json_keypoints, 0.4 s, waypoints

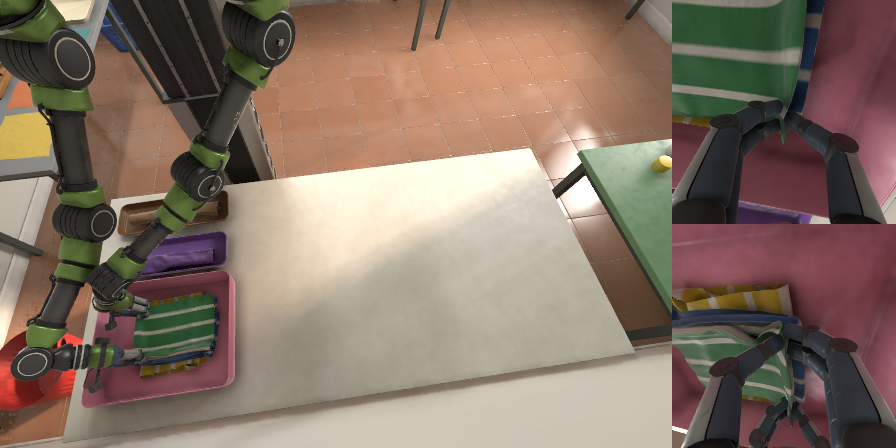R 624 -319 53, 0 20 -98, 1 -98 -20, 0, tips 0 -8 143, 12 9 145, -12 8 145. L 494 -318 51, 14 9 -99, 3 -100 -9, 0, tips 0 8 143, 12 -9 145, -12 -9 145. Base. Camera 791 267 1057, -44 7 -90, 18 98 -1
{"right": {"points": [623.3, -342.4, 170.6, 623.5, -308.8, 55.0, 623.7, -328.4, 51.0], "thumb": [0.0, -7.6, 142.8], "index": [11.5, 8.6, 145.4], "middle": [-11.5, 8.2, 145.1]}, "left": {"points": [478.1, -328.7, 169.9, 494.7, -327.7, 50.6, 494.2, -307.6, 52.4], "thumb": [0.0, 8.4, 143.3], "index": [11.5, -9.1, 145.4], "middle": [-11.5, -8.7, 144.8]}, "base": [0.0, 0.0, 0.000]}

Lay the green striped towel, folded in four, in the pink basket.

{"right": {"points": [624.5, -341.4, 170.3, 624.8, -307.9, 54.7, 625.0, -327.5, 50.7], "thumb": [0.0, 3.5, 137.6], "index": [11.5, -0.3, 141.8], "middle": [-11.5, -0.5, 141.6]}, "left": {"points": [477.5, -327.1, 171.5, 494.0, -326.1, 52.2, 493.5, -306.1, 54.0], "thumb": [0.0, -3.2, 138.1], "index": [11.5, 0.8, 141.0], "middle": [-11.5, 0.1, 141.1]}, "base": [0.2, -0.1, 0.000]}
